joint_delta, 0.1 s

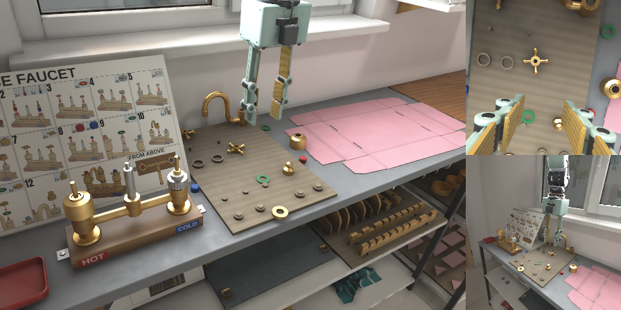R joints -15 44 114 2 22 13, 703 185 938, -1 1 -100, 0 -100 -1, 58. Torso joints 231. Camera 109 617 1303, 71 -42 -56, -48 -87 5

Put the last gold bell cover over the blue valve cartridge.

R538514505475477485500
